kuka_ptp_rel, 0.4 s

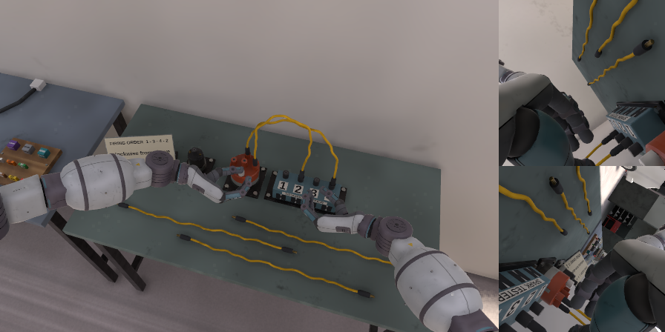R joints 66 57 -81 88 -14 38 -21, 737 -191 159, 82 55 -14, -57 80 -19, 20, tips 21 38 153, 34 78 155, 9 79 155. L joints 72 47 -88 89 -16 32 -17, 732 46 167, 74 -65 -15, 67 72 19, 20, tips 22 -38 153, 34 -78 155, 9 -79 154. Torso joints 551. Camera 143 -172 1149, 53 17 -83, 29 -96 -2

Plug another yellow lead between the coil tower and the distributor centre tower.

R: PTP_REL {A1 11.50, A2 3.90, A3 -10.25, A4 1.14, A5 -11.06, A6 6.57, A7 10.23}
R: GRIP(20.5)
L: PTP_REL {A1 12.73, A2 -2.50, A3 -11.75, A4 -1.51, A5 -9.04, A6 9.74, A7 11.86}
L: GRIP(19.3)
